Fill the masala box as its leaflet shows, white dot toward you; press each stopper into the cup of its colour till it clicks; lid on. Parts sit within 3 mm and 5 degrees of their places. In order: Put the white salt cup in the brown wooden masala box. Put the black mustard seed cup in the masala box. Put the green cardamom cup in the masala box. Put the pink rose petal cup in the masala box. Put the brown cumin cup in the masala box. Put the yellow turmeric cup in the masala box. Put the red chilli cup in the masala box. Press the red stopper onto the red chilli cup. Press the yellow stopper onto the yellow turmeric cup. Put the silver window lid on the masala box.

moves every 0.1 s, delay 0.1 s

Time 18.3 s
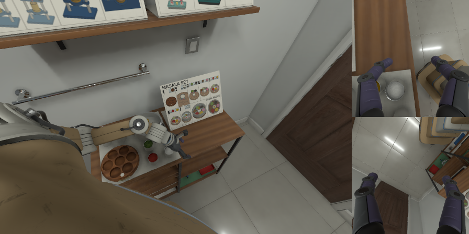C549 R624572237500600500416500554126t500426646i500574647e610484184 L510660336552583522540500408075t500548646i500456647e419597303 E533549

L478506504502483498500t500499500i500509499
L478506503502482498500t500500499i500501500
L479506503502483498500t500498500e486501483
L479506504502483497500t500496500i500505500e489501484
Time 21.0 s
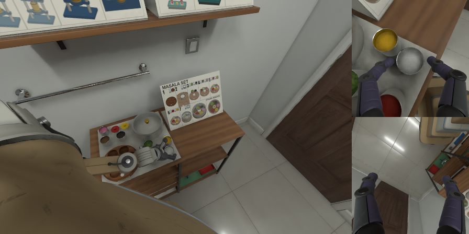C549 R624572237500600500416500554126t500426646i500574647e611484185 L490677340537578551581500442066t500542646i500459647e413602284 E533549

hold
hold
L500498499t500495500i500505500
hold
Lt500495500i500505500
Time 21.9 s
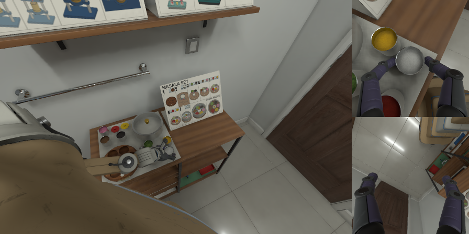C549 R624572237500600500416500554126t500426646i500574647e611484185 L490678340537578551581500442051t500533646i500466647e413602284 E533549

Lt500495499i500508499
Lt500490497i500516496
Lt500486496i500521494
L499499500
Lt500485497i500521495
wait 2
L499493499
L499486499
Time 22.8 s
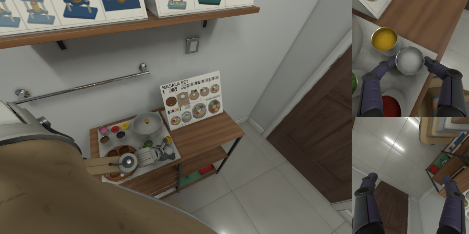C549 R624572237500600500416500554126t500426646i500574647e611484185 L490678340537578551581500442048t500532646i500468646e413602284 E533549

L496475499500499500500e489493504
L491465498500497500500e483490504
L479466495500492500500e479489497
L466472492500488500500
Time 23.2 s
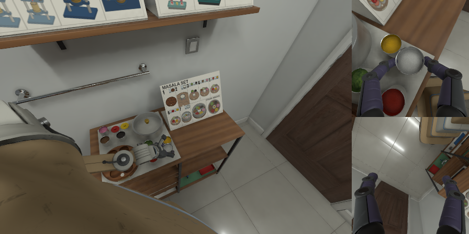C549 R624572237500600500416500554126t500426646i500574647e611484185 L487666339535578552583500445048t500532646i500468646e405598284 E533549

L456483490500485500500
L450494490501482500500
L448499490501481500500
L449500490501482500500
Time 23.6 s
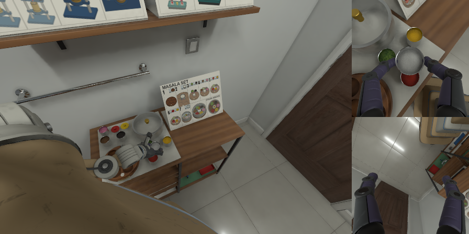C549 R624572237500600500416500554126t500426646i500574647e611484185 L468660335522578559594499465048t500532646i500468646e396593276 E533549

L448500490501482501500e485488482
L448500489500482501500
L448500490500481501500
L449500490501482501500
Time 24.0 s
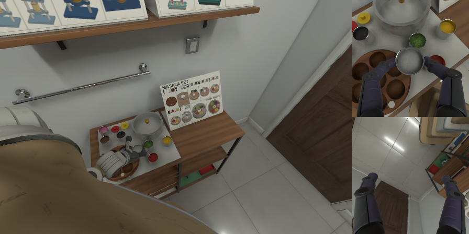C549 R624572237500600500416500554126t500426646i500574647e611484185 L445660331506578562600499491048t500532646i500468646e389586269 E533549

L454502491501484501500
L459504492501485501500
L472506495500490501500
L485506496500494500500
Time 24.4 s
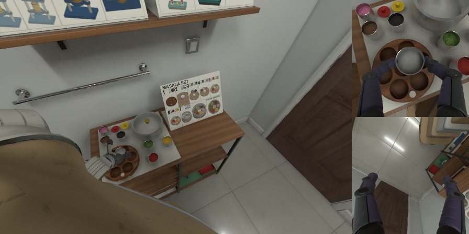C549 R624572237500600500416500554126t500426646i500574647e611484185 L427662327492578562599500514048t500532646i500468646e386582265 E533549

L494504498
hold
L499499499
Le500500504
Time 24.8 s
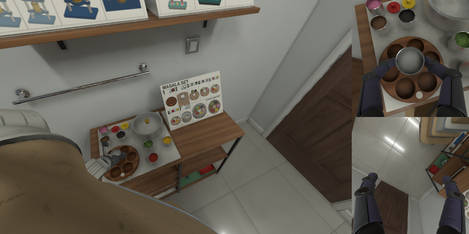C549 R624572237500600500416500554126t500426646i500574647e611484185 L425663327490578562599500517048t500532646i500468646e386582265 E533549

hold
hold
L500505498
L500511497
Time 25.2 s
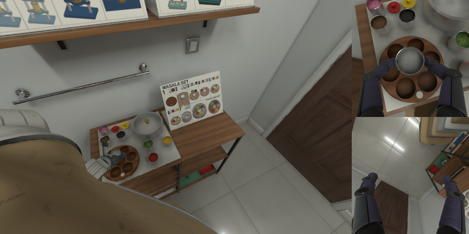C549 R624572237500600500416500554126t500426646i500574647e611484185 L424664326490578562599500517048t500532646i500468646e386582265 E533549

L500516497
L500519498
L499517499
L500512499
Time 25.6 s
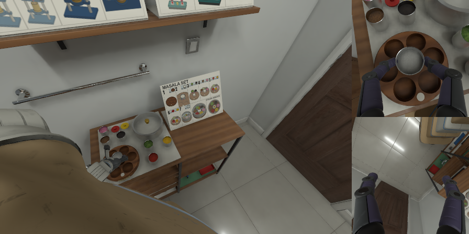C549 R624572237500600500416500554126t500426646i500574647e611484185 L425671326490578562599500517048t500532646i500468646e389586264 E533549

L500509499
L499508501
L499504500
hold
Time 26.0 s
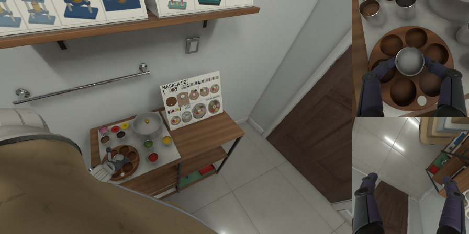C549 R624572237500600500416500554126t500426646i500574647e611484185 L425676326490578562599500517048t500532646i500468646e391587264 E533549

hold
L499500499t500490498i500516497
Lt500496499i500506499
Lt500501500i500499500
Lt500503500i500497500
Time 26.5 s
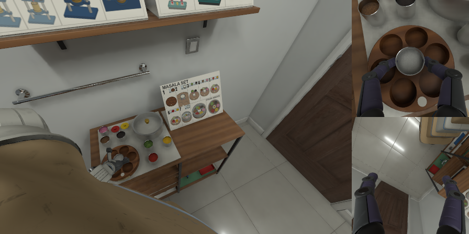C549 R624572237500600500416500554126t500426646i500574647e611484185 L424676326490578562599500517050t500533646i500467647e390587264 E533549

Lt500505500i500495500
Lt500507500i500494500
Lt500505500i500496500
Lt500502500
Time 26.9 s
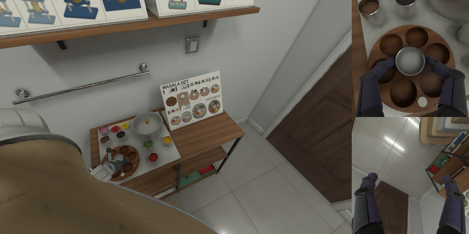C549 R624572237500600500416500554126t500426646i500574647e611484185 L424676326490578562599500517062t500540646i500461647e391587264 E533549

L500497499
L500493499
L499488500
L498479504500499500500e493492505
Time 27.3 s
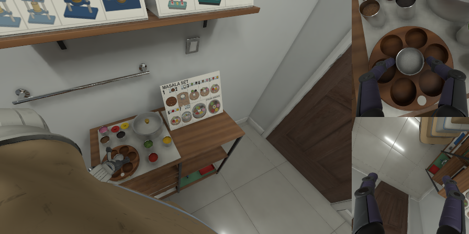C549 R624572237500600500416500554126t500426646i500574647e611484185 L425673326490578562599500517062t500540646i500461647e389586264 E533549

L498473510500496500500t500502500i500497500e493492508
L496480523500491500500e500501512
L493488538501486500500i500498500e508510517
L492495543500483500500e514515519
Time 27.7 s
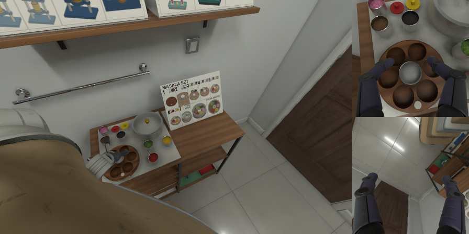C549 R624572237500600500416500554126t500426646i500574647e611484185 L423665336482578561596500529066t500542646i500459647e389586270 E533549

L493497544500483500500e522521513
L493498544500483500500e529526510
L493499542500484500500e532525515
L493500537500485500500e534522517
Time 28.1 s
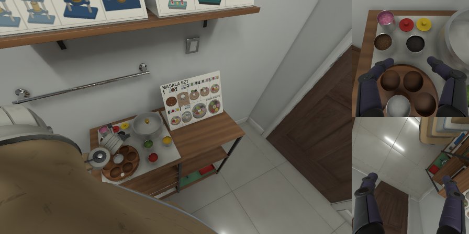C549 R624572237500600500416500554126t500426646i500574647e611484185 L419665355467578554585500553066t500542646i500459646e400596275 E533549

L494502531500488500500e532517518
L496505520500492500500
L498506510500496500500
L499503503
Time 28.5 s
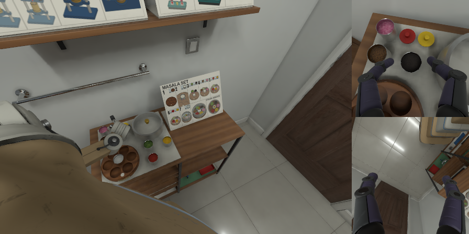C549 R624572237500600500416500554126t500426646i500574647e611484184 L417668365460578548577500563066t500542646i500459646e410601281 E533549

hold
hold
hold
L499503500
L499508500
